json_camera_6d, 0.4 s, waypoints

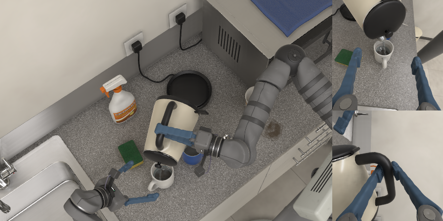R -17 62 1398, -94 -26 24, -14 -34 -93, 15. L -79 230 1480, 66 -17 74, 61 70 -38, 124. Camera 1603, -5 -44 -89
{"right": {"position": [-0.017, 0.062, 1.398], "rotation": [-0.324, 0.903, -0.282, -0.143, -0.342, -0.929], "gripper": 0.015}, "left": {"position": [-0.079, 0.230, 1.480], "rotation": [0.447, -0.697, -0.560, 0.609, 0.696, -0.380], "gripper": 0.124}}

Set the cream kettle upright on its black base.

{"right": {"position": [-0.007, 0.043, 1.412], "rotation": [-0.335, 0.865, -0.373, -0.114, -0.430, -0.896], "gripper": 0.000}, "left": {"position": [-0.079, 0.230, 1.480], "rotation": [0.447, -0.697, -0.560, 0.609, 0.696, -0.380], "gripper": 0.124}}
